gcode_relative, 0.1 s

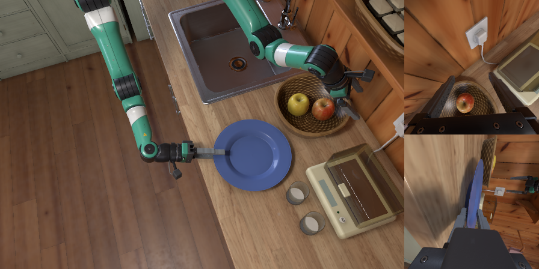R 480 37 938, 27 94 -23, 6 22 97, 24. L 533 455 1118, 25 59 -77, 82 -55 -15, 80. Base. Camera 880 -99 1940, -44 9 -89, 31 95 -6

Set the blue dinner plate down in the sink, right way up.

T1 G91 G1 X0.0 Y0.0 Z0.0 A0.0 B0.0 C0.0 S0.0
